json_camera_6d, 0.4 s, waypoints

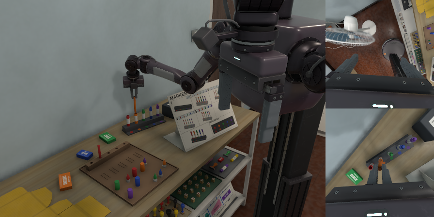R -159 -70 1583, -1 79 62, 99 -7 11, 10. L 138 15 486, 1 90 44, -34 -41 84, 110. Base. Camera 1647, -1 -90 -44
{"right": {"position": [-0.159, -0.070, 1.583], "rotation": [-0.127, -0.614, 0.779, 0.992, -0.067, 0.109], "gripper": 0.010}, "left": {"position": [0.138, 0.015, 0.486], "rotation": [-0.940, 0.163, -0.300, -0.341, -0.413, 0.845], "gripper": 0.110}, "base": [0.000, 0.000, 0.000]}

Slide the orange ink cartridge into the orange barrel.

{"right": {"position": [-0.158, -0.061, 1.587], "rotation": [-0.128, -0.614, 0.779, 0.992, -0.068, 0.109], "gripper": 0.000}, "left": {"position": [0.138, 0.015, 0.486], "rotation": [-0.940, 0.163, -0.300, -0.341, -0.414, 0.844], "gripper": 0.110}, "base": [0.000, 0.000, 0.000]}
